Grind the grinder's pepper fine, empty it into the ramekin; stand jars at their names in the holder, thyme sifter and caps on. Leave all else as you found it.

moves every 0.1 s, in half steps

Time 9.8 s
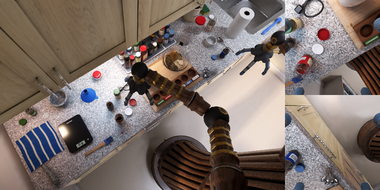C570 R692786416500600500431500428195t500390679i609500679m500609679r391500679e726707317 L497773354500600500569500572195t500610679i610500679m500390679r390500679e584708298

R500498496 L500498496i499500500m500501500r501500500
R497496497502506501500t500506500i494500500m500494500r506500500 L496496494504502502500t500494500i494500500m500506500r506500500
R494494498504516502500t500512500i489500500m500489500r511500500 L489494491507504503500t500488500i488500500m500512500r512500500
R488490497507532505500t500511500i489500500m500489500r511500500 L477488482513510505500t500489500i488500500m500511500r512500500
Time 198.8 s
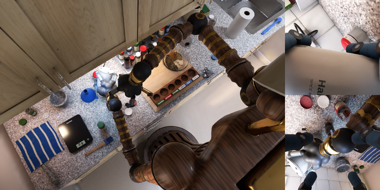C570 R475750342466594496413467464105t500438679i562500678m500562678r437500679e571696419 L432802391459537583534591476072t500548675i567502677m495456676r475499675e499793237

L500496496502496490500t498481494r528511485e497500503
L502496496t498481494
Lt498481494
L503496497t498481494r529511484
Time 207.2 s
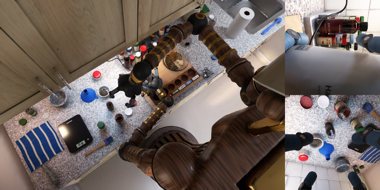C570 R475750342466594496413467464105t500438679i562500678m500562678r437500679e571696419 L506809405444515581437429469127t500572679i573500679m499426679r428500679e483787266

Li494499499
Rt500499500i501500500m500501500r499500500 Lt500502500i495499500m502504499r498500500
R500504500501496498500t500497500i503500500m500503500r497500500 L503496497t500507500i501499500m502497499r493500500
R494512504504492495500t500497500 Lt500512500i509499500m502490499r488500500
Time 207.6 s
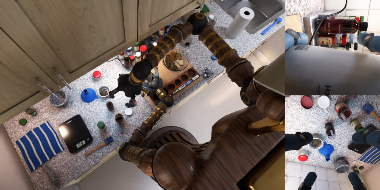C570 R475751342467594496413468463107t500437679i563500678m500563678r437500679e571696419 L506809405444515581437429469130t500575679i574500679m500426679r426500679e483787266

R482526512506488492500 L503494497t500516500i517499500m502482500r484500500
R472540521505482487500 L502492494t500513500i519499500m501480500r486500500
R463554530504478484500 L502492494i513500500m501482499
R455562533502478486500e475518483 L503494497i504501500m501486498
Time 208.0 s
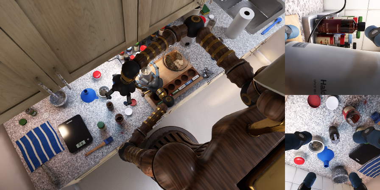C570 R470759347476597496416477451110t500435679i565500678m500565678r435500679e566698416 L506808404444515581436429469164t500591679i593499679m500408679r409500679e483787265

R455566535502478490500e477516484 L503492497
R457568534505478493500 L504490495
R458570532510478496500 L504492495m501496499
R460574528516478498500 L503494497m500501500
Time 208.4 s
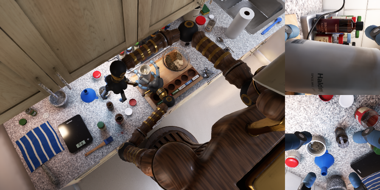C570 R458777356484599497426486435110t500435679i565500678m500565678r435500679e560702411 L507806404444516581436429469173t500592679i593500679m501400678r408500679e482787265

R460576527522476499500e459512468 L502494496i499500500m499506501
R460578527527476498500e455506463 Lm499507501
R459576526525480498500e453512458 L506494492m499506501
R459576526519484495500e452522454 L510492487
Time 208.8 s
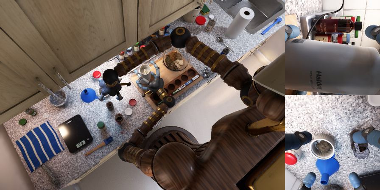C570 R449794362487599510438500422110t500435679i565500678m500565678r435500679e550704403 L508805402444515581436429469166t500592679i593500679m500407679r408500679e482787265

R455570529509490493500 L516490478
R453568534498494488500 L521488470m500501500
R453558534490498487500 L528484464
R456550531485500489500 L532482461
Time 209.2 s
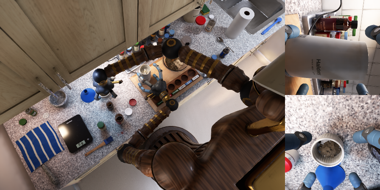C570 R439809369497600507441503419110t500435679i565500678m500565678r435500679e541712392 L512802396444516581436429469165t500592679i593500679m500408679r408500679e481787263

R467536525486502492500 L531482459
R481522518489502495500 L530482461
R492508508 L530480461
L532480459e507502490
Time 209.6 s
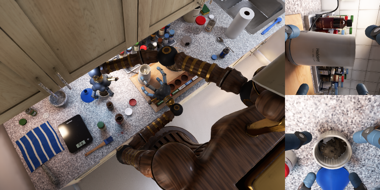C570 R435813373501600500441500419110t500435679i565500678m500565678r435500679e535716383 L518799387444515581436429470165t500592679i593500679m500408679r408500679e480787262

L531484463
L527486468
L518488477
L513492486
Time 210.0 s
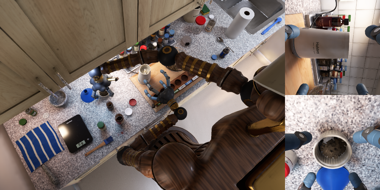C570 R435813373500600500441500420110t500435679i565500678m500565678r435500679e535716383 L523796381444515581436429469165t500592679i593500679m500408679r408500679e481787260

L508496492
hold
hold
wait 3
L502500501
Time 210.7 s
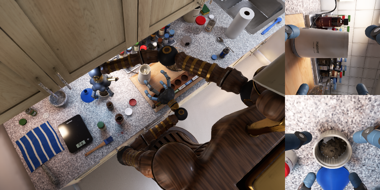C570 R435813373500600500441500420110t500435679i565500678m500565678r435500679e535716383 L523796380444515581436429469165t500592679i593500679m500408679r408500679e481787260

hold
hold
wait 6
R503502499
R503508499
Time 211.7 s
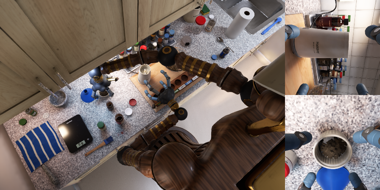C570 R434814373500600500441500420110t500435679i565500678m500565678r435500679e535716383 L523796380444515581436429469165t500592679i593500679m500408679r408500679e481787260

R504516500
R504520500
R503526499
R503528499
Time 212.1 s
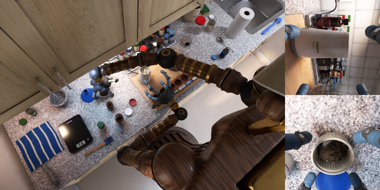C570 R434819373500600500441500420110t500435679i565500678m500565678r435500679e535719381 L523796380444515581436429469165t500592679i593500679m500408679r408500679e481787260

R503524499
R504516500e490504487
R504510500
R503506499
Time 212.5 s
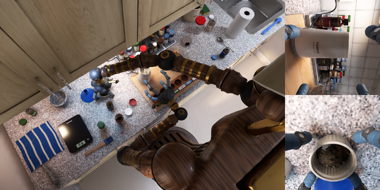C570 R434823373500600500441500420110t500435679i565500678m500565678r435500679e534720379 L523796380444515581436429469165t500592679i593500679m500408679r408500679e481787260

hold
hold
Rt500503500i498500500m500498500r503500500
Rt500505500i495500500m500495500r505500500
Rt500505500
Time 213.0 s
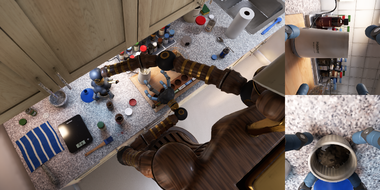C570 R434823373500600500441500420104t500438679i562500678m500562678r438500679e534721379 L523796380444515581436429469165t500592679i593500679m500408679r408500679e481787260

Rt500505500i495500500m500495500r505500500
R504498500t500505500i495500500m500495500r505500500
Rt500505500r505500500
Rt500505500i496500500m500496500r505500500
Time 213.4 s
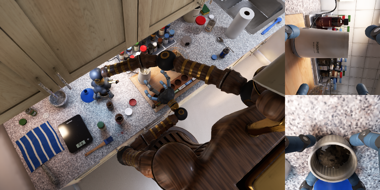C570 R434823373500600500441500420093t500444679i557500679m500557679r443500679e534721379 L523796380444515581436429469165t500592679i593500679m500408679r408500679e481787260

Rt500505500i496500500m500496500r505500500
Rt500505500i496500500m500496500r505500500
Rt500505500i496500500m500496500r505500500
Rt500499500i496500500m500496500r505500500
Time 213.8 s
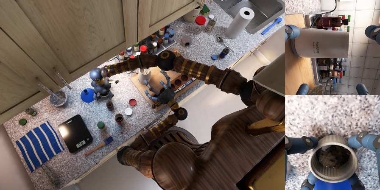C570 R434823373500600500441500420085t500449679i553500679m500554679r449500679e534721379 L523796380444515581436429469165t500592679i593500679m500408679r408500679e481787260

Rt500499500i496500500m500501500r500501500
Rt500504499m500496499r504500499
Rt500511497i488500497m500487497r513500496
Rt500516495i480500494m500479494r521500493
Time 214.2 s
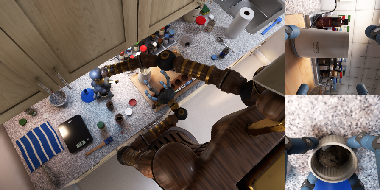C570 R434824373500600500441500420083t500450679i551500679m500553679r450500678e534721379 L523796380444515581436429469165t500592679i593500679m500408679r408500679e481787260

Rt500516495i478500493m500477493r523500493
Rt500516495i478500493
hold
hold
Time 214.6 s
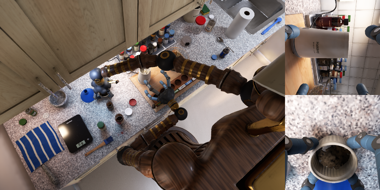C570 R434824373500600500441500420082t500451678i550500678m500552678r450500678e534721379 L523796380444515581436429469165t500592679i593500679m500408679r408500679e481787260

hold
hold
R504494500
hold
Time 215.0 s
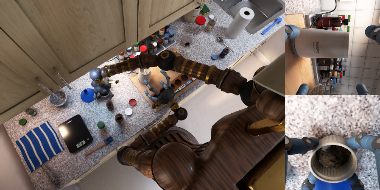C570 R435823373500600500441500420082t500451678i550500678m500552678r450500678e534721379 L523796380444515581436429469165t500592679i593500679m500408679r408500679e481787260

hold
hold
hold
hold
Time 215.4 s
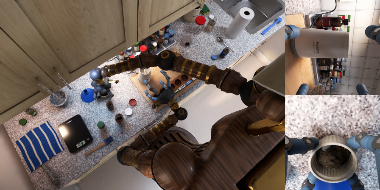C570 R435823373500600500441500420082t500451678i550500678m500552678r450500678e534720379 L523796380444515581436429469165t500592679i593500679m500408679r408500679e481787260

hold
Rr522501493
hold
Lt500498500i499500500m500502500r502500500
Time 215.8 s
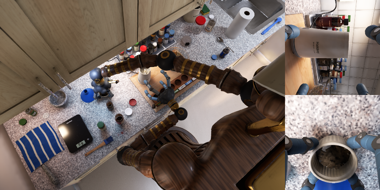C570 R435823373500600500441500420082t500451678i550500678m500552678r450500678e534720379 L523796380444515581436429469165t500592679i593500679m500408679r408500679e481787260

L494496498499500497500t500493500i493500500m500508500r508500500
L481494494496500494500t500489500i489500500m500512500r512500500
L459488489489502489500t500490500i489500500m500512500r512500500
L442484484481504483500i489500500m500512500r512500500
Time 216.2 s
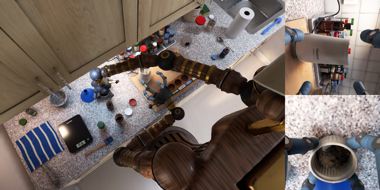C570 R435823373500600500441500420082t500451678i550500678m500552678r450500678e534721379 L516795379446524581432432474141t500581679i581500679m500420679r420500679e476785258

L423482476476504479500t500496500i489500500m500512500r512500500e433466458
L412480471471502477500t500496500i489500500m500512500r512500500e433462448
L410480466466502477500t500493500i488500500m500512500r512500500e435458448
L414482461466502479500t500492500i488500500m500512500r512500500e442458453
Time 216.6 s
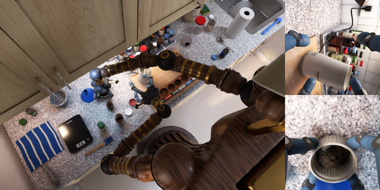C570 R434823373500600500441500420082t500451678i550500678m500552678r450500678e534720379 L497792372454550574420441490120t500574679i568500679m500435679r435500679e461776248

L416486458462500482500t500491500i488500500m500512500r512500500e451464457
L419488455461500484500t500489500i488500500m500512500r512500500e462466466
L423488450461498484500t500488500i488500500m500512500r512500500e468470473
L427490447461496484500t500488500i487500500m500512500r512500500e472472479
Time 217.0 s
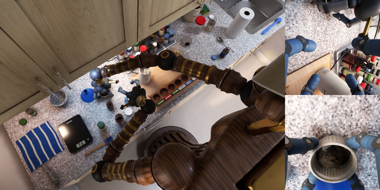C570 R434823373500600500441500420082t500451678i550500678m500552678r450500678e534721379 L479790361462574556413451505092t500560679i553500679m500449679r449500679e451768240

L428490443462496482500t500488500i488500500m500505500r505500500e474474478
L432490441465496481500t500488500i494500500m500505500r505500500e477476477
L433492437469496480500t500488500i496500500m500504500r504500500e480476470
Rm500477493r522502493 L435494433472494479500t500494498i488500497m500513497r513500497e478470465
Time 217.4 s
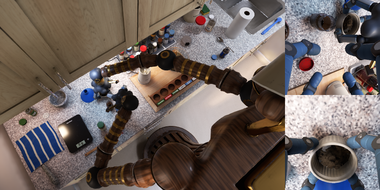C570 R434823373500600500441500420082t500451678i550500678m500552678r450500678e534721379 L464789347473590535407467513069t500545679i544500679m500456679r456500679e446762233

L437496429473494477500t500499500i498500500m500502500r502500500e460446457
L437500428474496478500t500499500i501500500e457434449
L439504428478496480500t500498501e455422442
L440506427480496481500e469432441
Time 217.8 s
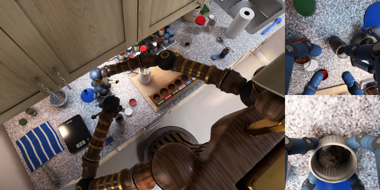C570 R434823373500600500441500420082t500451678i551500678m500552678r451500678e534720379 L452790332486597520403482515066t500544679i542500679m500458679r458500679e438749221

L443510424479498482500e484450445
L448514423480498485500e479436448
L454514430481498490500e478434456
L459514439484498491500e490456467
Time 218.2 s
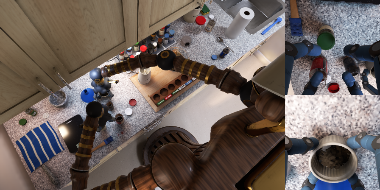C570 R434823373500600500441500420082t500451678i551500678m500552678r451500678e535720380 L440793314497600505401497515066t500543679i543500679m500458679r458500679e434736209

L470512457488500493500e499482478
L482506471493500497500
L495500487
hold
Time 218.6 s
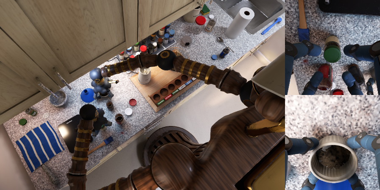C570 R434823373500600500441500420082t500451678i551500678m500552678r451500678e535720380 L436795309500600501401500515066t500543679i543500679m500458679r458500679e435734204

hold
hold
hold
L503506499
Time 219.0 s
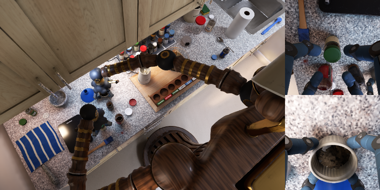C570 R434823373500600500441500420082t500451678i551500678m500552678r451500678e535720380 L436795309500600501401500515066t500543679i543500679m500458679r458500679e435733205

L503514499
L504524500
L504530500500500500500
L504532500
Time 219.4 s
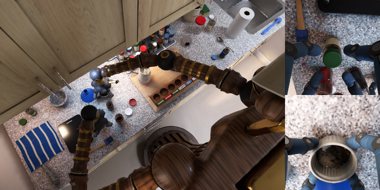C570 R434823373500600500441500420082t500451678i551500678m500552678r451500678e535720380 L436801309500600500401500515066t500543679i543500679m500458679r458500679e436736204

L503528499
Rm498477493 L502518501
L504510500
hold
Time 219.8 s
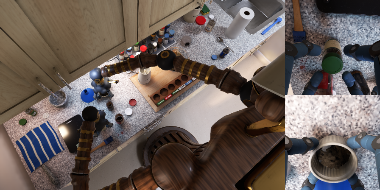C570 R434823373500600500441500420082t500451678i550500678m500553678r450500678e535720380 L436805309500600500401500515066t500543679i543500679m500458679r458500679e437738204

hold
Lt500497500i497500500m500503500r503500500
Lt500495500i495500500m500505500r505500500
Lt500495500m500505500r505500500
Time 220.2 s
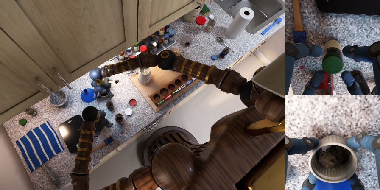C570 R434823373500600500441500420082t500451678i550500678m500553678r450500678e535720380 L436805309500600500401500515061t500540679i540500679m500460679r460500679e437738204

Lt500495500i495500500m500505500r505500500
Lt500495500i495500500m500505500r505500500
Lt500495500i495500500m500505500r505500500
Lt500495500i495500500m500505500r505500500
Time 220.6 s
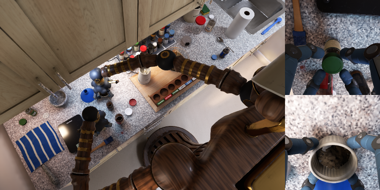C570 R434823373500600500441500420082t500451678i550500678m500553678r450500678e535720380 L436805309500600500401500515047t500533679i534500679m500466679r466500679e437738204

Lt500495500i495500500m500505500r505500500
Lt500495500i495500500m500505500r505500500
Lt500495500i495500500m500505500r506500500
Lt500500499i498500500m500501500r506500500
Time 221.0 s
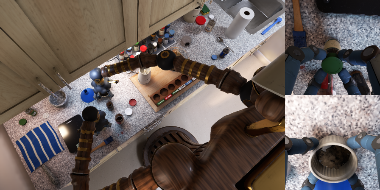C570 R434823373500600500441500420082t500451678i550500678m500553678r450500678e535720380 L436805309500600500401500515040t500529680i530500680m500470680r471500680e437738204

Lt500492496i490500495m500512495r511500495
Lt500485492i479500489m500522488r521500488
Lt500479489i471500483m500530482r528500482
Lm500529483
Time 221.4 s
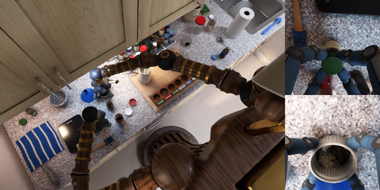C570 R434823373500600500441500420082t500451678i550500678m500553678r450500678e535720380 L436805309500600500401500515036t500528678i528501678m500472678r473500678e437738204

Lm500528484r527500484
Lm500527485r526501485
hold
hold
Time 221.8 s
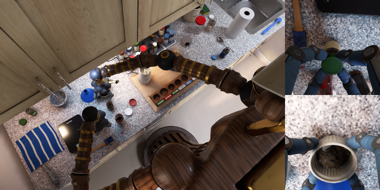C570 R434823373500600500441500420082t500451678i550500678m500553678r450500678e535720380 L436805309500600500401500515036t500528678i528501678m500472678r473500678e437738204

R503492499 L503496499
R504484500 L503494499
R507474499 L503488499
R514466497 L504484502
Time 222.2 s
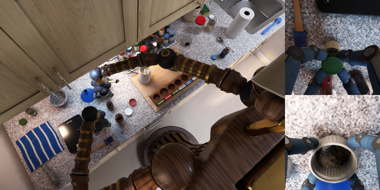C570 R435820373500600500441500420082t500451678i550500678m500553678r450500678e535719381 L436803309500600500401500515036t500528678i528501678m500472678r473500678e437737204

R527458494 L504482502
R541456491 L504480500
R557458488 L505480498498500499500
R568458483e540482554 L510482496498502499500
